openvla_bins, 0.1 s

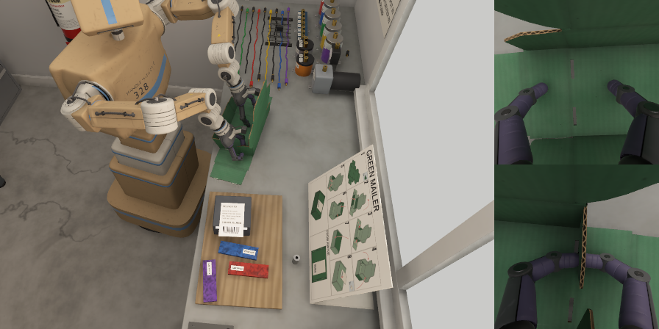R -11 -41 1335, 50 57 65, -24 82 -53, 0, tips 0 -4 127, 0 12 127. L 18 -203 1414, 36 59 72, -30 81 -51, 79, tips 0 49 146, 0 -47 147. Base. Camera 1101, 2 -54 -84

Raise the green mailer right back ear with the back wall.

128 128 128 128 129 128 0 128 128 128 128 128 129 132 119 120 121 139 136 6 128 122 126 128 136 124 128 128 128
